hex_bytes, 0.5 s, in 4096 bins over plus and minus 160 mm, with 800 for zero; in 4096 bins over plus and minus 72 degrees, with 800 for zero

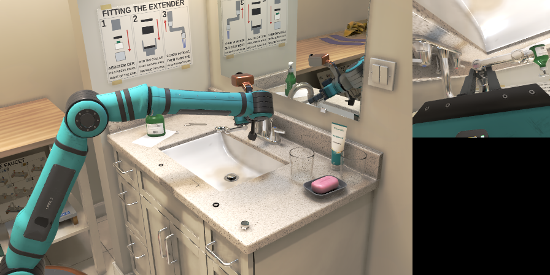R 99 627 1530, -21 58 79, -96 0 -26, 23. Base. Camera 733, -2 41 91, 100 6 0

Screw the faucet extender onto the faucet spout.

80A7D97F66407FB6C2FF37FC7FF801
